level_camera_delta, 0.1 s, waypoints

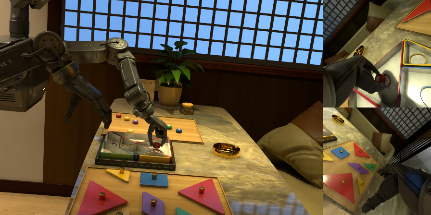R -158 276 935, 0 100 0, 100 0 2, 81, tips 13 -10 103, 18 89 104, 3 90 105, -11 90 102, -24 88 86. L 30 488 1444, 0 100 0, -100 0 -3, 14, tips 13 -20 105, 12 -56 106, 6 -37 56, -8 -35 50, -18 -34 45. Base. Camera 539, 2 23 97, 100 -10 0

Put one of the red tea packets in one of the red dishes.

R500500500500500500500 L502508499500500500486t501494499i501506499m500500500r500500500l500500500 B500499500
